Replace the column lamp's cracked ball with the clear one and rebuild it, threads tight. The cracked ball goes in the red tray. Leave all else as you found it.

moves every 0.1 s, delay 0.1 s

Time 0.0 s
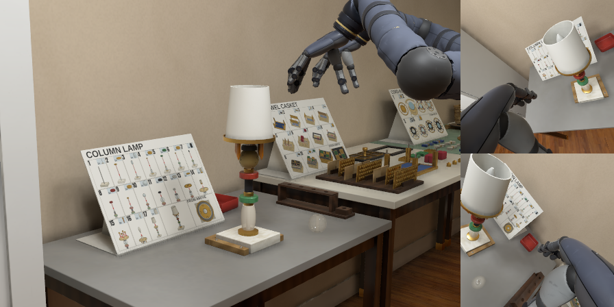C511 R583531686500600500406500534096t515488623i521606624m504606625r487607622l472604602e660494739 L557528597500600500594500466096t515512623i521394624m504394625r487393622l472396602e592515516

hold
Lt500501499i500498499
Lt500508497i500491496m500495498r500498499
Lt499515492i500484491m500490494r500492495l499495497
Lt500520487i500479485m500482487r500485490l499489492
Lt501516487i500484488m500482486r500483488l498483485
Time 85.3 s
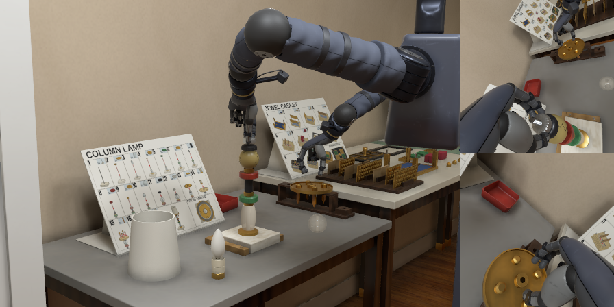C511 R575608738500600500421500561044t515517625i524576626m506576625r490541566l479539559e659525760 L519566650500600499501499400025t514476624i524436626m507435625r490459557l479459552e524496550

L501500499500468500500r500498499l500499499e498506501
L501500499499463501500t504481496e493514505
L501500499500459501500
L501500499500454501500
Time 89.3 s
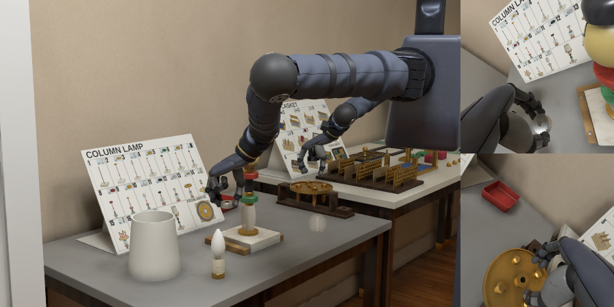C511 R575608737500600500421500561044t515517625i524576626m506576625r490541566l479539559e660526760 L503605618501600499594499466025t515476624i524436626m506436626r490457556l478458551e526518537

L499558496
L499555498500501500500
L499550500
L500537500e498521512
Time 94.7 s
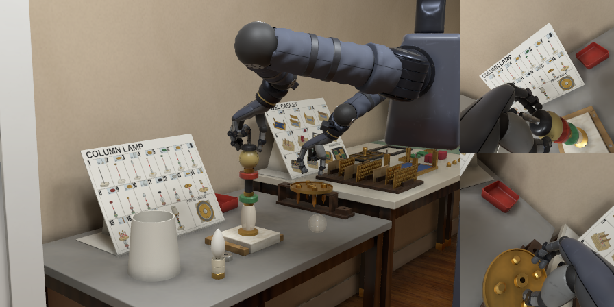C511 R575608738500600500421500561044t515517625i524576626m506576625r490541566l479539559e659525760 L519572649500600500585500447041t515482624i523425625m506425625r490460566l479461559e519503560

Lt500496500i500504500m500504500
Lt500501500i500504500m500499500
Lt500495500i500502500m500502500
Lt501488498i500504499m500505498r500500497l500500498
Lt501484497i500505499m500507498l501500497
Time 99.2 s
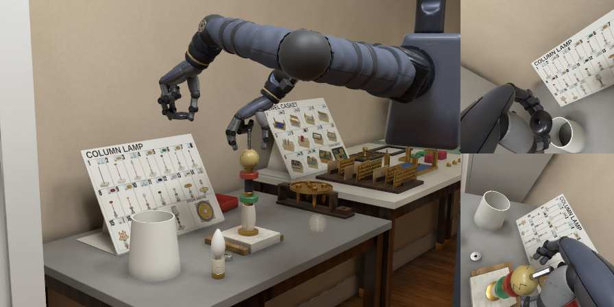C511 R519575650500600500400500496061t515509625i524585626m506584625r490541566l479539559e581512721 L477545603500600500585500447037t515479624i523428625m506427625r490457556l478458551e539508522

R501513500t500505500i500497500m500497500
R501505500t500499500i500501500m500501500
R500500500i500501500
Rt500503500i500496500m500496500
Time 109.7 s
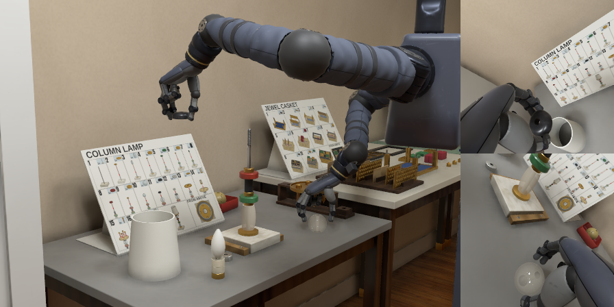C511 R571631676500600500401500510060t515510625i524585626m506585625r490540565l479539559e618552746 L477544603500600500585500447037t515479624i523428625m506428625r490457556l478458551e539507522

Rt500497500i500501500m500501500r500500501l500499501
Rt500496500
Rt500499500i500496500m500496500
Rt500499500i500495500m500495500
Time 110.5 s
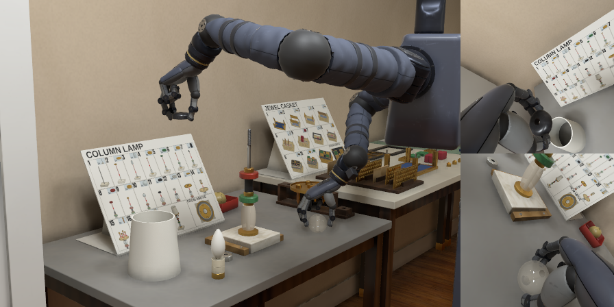C511 R571633676500600500401500510053t515511625i524579626m506578625r490540566l479539560e618554745 L477545603500600500585500447037t515479624i523428625m506428625r490457556l478458551e539507522

Rt501521497i499490499m500491498l501500497
Rt501522496i499487498m500488497r500500497l501501497
Rr500500497l501500497
Rr500500497l500500498
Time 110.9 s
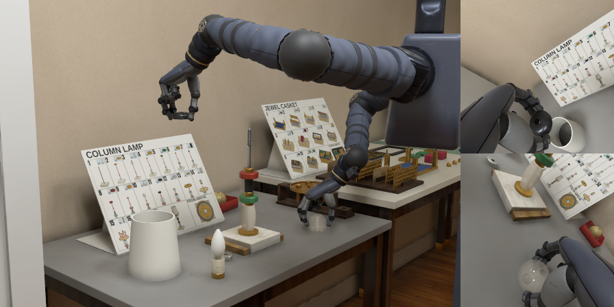C511 R571634676500600500401500510048t515515624i524578625m506578625r490540562l479539556e618554745 L477545603500600500585500447037t515479624i523428625m506428625r490457556l478458551e539507522

Rr500500497l500500498
R500497500
R500489500r499501497l500501498
R499477500
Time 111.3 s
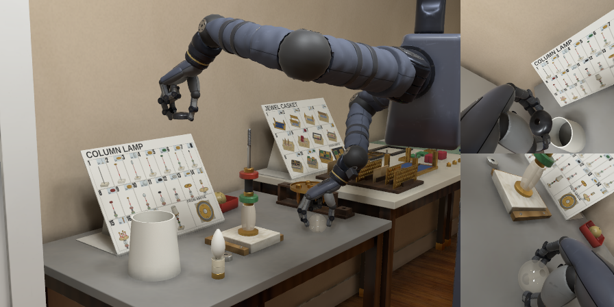C511 R571633676500600500401500510048t515515624i524578625m506578625r491540559l479540553e618554745 L477545603500600500585500447037t515479624i523428625m506428625r490457556l478458551e539507522

R499462499e496480507
R498449498r500501499l500501499e494474508
R496444498e492470508
R494443497500499500500e490468505 Lt502482496i499508499
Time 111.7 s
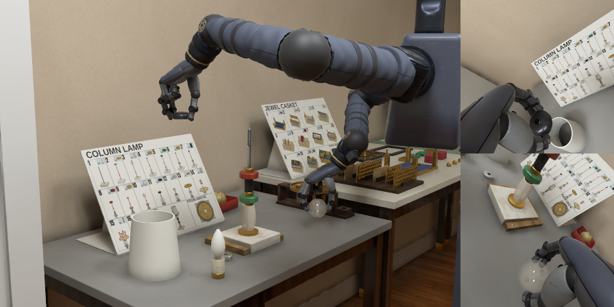C511 R571619675500600500401500510048t515515624i524577625m506577625r490541557l478541552e617546748 L477544603500600500585500447037t515479624i523428625m506428625r490457556l478458551e539507522

R491444495r500502499e487466503
R489445494e485465500
R486446492500499499500e484465498
R482447490500498499500e483465494
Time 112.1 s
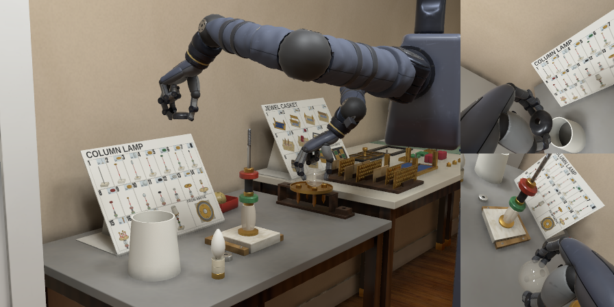C511 R567592673500600500400500509048t515515624i524577625m506577625r490543556l478541551e610529749 L477545603500600500585500447037t516479624i523428626m506428625r490457556l478458551e539507522

R478448489500498500500e483466492
R476450488500498500500e483465489 Le500500500
R473452486500498500500e482467486
R470454484500498500500e482470485
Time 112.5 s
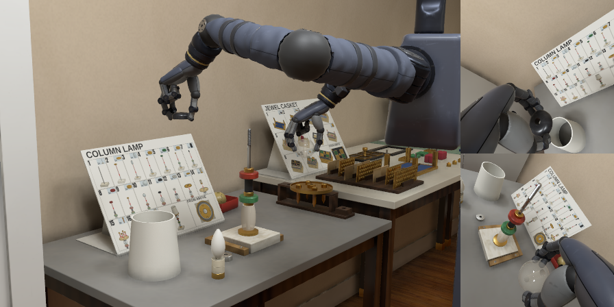C511 R559573669500600500400500507048t515515624i524577625m506577625r490543556l478541551e605518746 L477545603500600500585500447037t516479624i523428626m506428625r490457556l478458551e539507522

R467457483500497500500e482475483
R465460482500497501500e482477481
R462463481500497501500
R461465480500497500500
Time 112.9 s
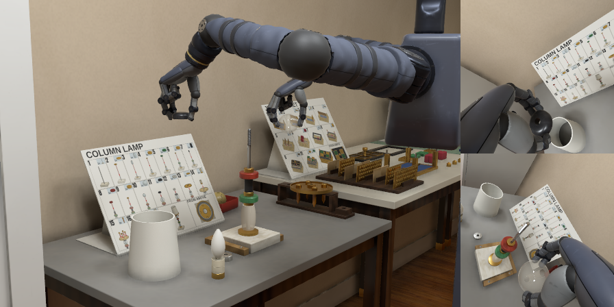C511 R545555662500600500400500503048t515515624i524577625m506577625r490543556l478541551e596506739 L477544603500600500585500447037t516479624i523428626m506428625r490457556l478458551e539507522

R459468479499497500500
R458473479499497501500
R463490482500497501500
R472507486500498501500
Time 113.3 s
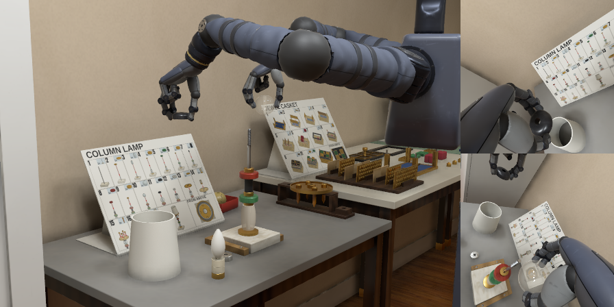C511 R525541653501600500400501498048t515515624i524577625m506577625r490543556l478541551e585501725 L477545603500600500585500447037t516479624i523428626m506428625r490457556l478458551e539507522

R484519492500499501500
R494522498e496509497
R499515500
hold
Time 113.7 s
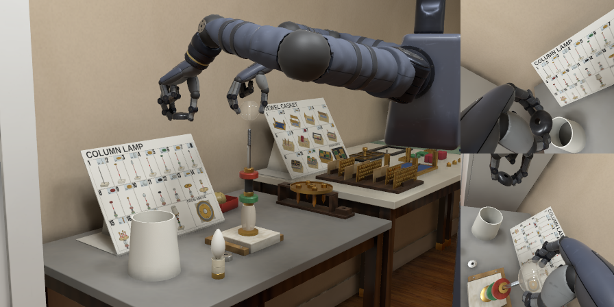C511 R519547649500600500400500496048t515515624i524577625m506577625r490543556l478541551e583504722 L476545603500600500585500447037t516479624i523428626m506428625r490457556l478458551e539507522

hold
hold
R501504501
R501508501
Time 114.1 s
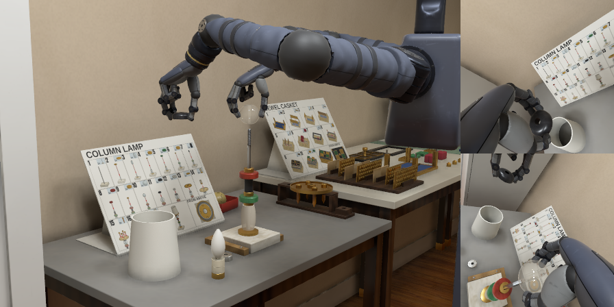C511 R519549649500600500400500496048t515515624i524577625m506577625r490543556l478541551e583505722 L477545603500600500585500447037t516479624i523428626m506428625r490457556l478458551e539507522

R501510501
R501508500
R501505500
hold
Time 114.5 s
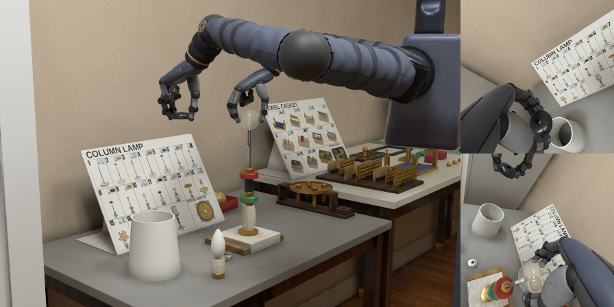C511 R519553650500600500400500496048t515515624i524577625m506577625r490543556l478541551e583507723 L477545603500600500585500447037t516479624i523428626m506428625r490457556l478458551e539507522

Lt500482496m501508498
R500499500t502522496
R500500500
R500505500
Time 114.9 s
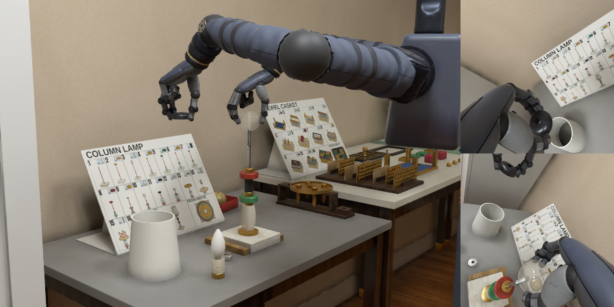C511 R519553650500600500400500496048t515515624i524577625m506577625r490543556l478541551e583507723 L477545603500600500585500447037t515479624i524428626m507427625r490457556l478458551e539507522

R501512500
R501518500
R501521500
R500519500
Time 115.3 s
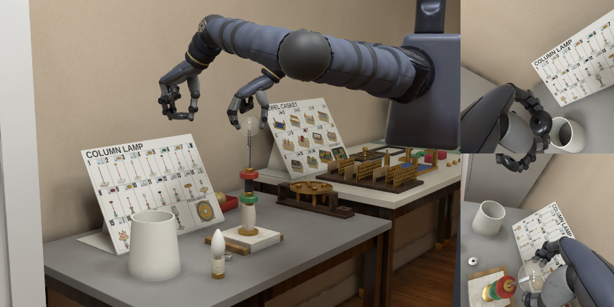C511 R519558650500600500400500496048t515515624i524577625m506577625r490543556l478541551e582510723 L477545603500600500585500447037t515479624i524428626m507427625r490457556l478458551e539507522

R500515500
R500507500
R501502500 Lt502483496m499509497
hold
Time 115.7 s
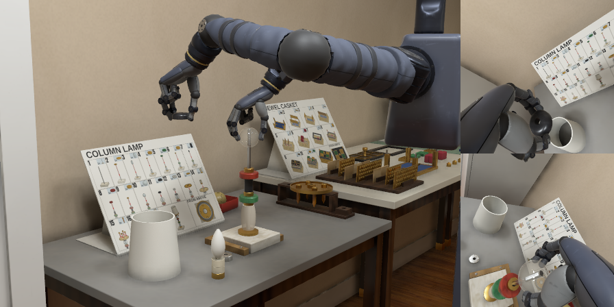C511 R519565650500600500400500496048t515515624i524577625m506577625r490543556l478541551e582514723 L477545603500600500585500447037t515479624i524428626m507427625r490457556l478458551e539507522

hold
R500508500e500500500
R500517500
R501525500
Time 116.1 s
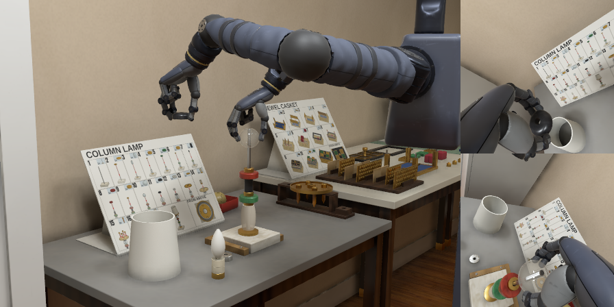C511 R519567650500600500400500496048t515515624i524577625m506577625r490543556l478541551e582515723 L477545603500600500585500447037t515479624i524428626m506427625r490457556l478458551e539508522

R501528500
R501524500
R500518500t501517497i499491499m500492498
R500509500t500506500i500497500m500497500
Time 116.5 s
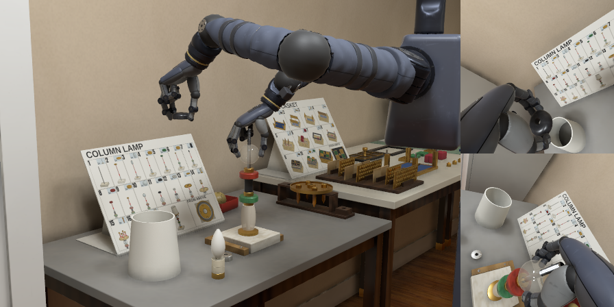C511 R519578650500600500400500496048t515514624i524577625m506577625r490543556l478541551e581521723 L477545603500600500585500447037t515479624i524428626m506427625r490457556l478458551e539508522

Rt500499500i500501500m500501500
R501500500t500498500i500502500m500502500
Rt500497500i500503500m500503500
Rt500496500i500504500m500504500
Rt500497500i500504500m500504500r500498504l500500503
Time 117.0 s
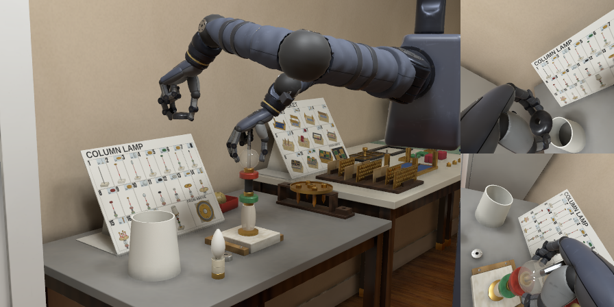C511 R519579650500600500400500496054t515512625i524580625m506580625r490543556l478541551e581521722 L477545603500600500585500447037t515479624i524428626m506427625r490457556l478458551e539508522

Rl500499503
Rr500498506l501498506
Rm500501500
Rr500500504l500500503
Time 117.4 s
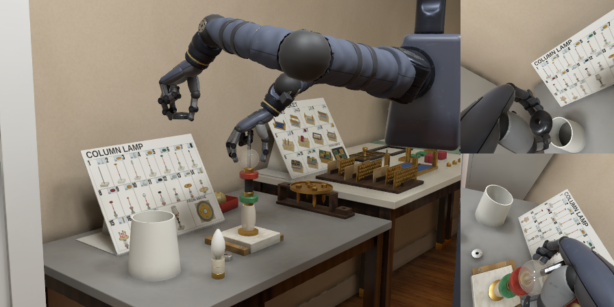C511 R519579650500600500400500496060t515509625i524584625m506584625r490541560l478540555e581522723 L477545603500600500585500447037t515479624i524428626m506427625r490457556l478458551e539508522

Rt500501500r500500502l500500502
Rr500500502
R500498500r500500502
R500489500l500500501
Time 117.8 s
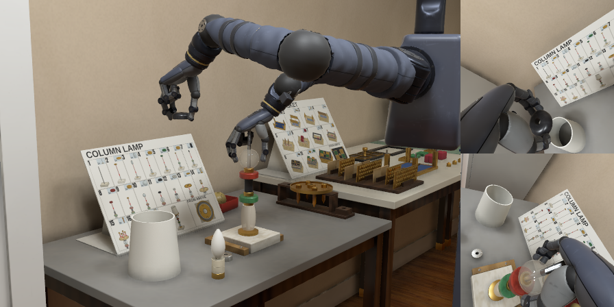C511 R519579650500600500400500496060t515509625i524584625m506584625r490541565l479539559e581521723 L477545603500600500585500447037t515479624i524428626m506427625r490457556l478458551e539508522

R500477500
R500461500e501477501
R501450501e502468500 L502499501
R501444501 L508499508
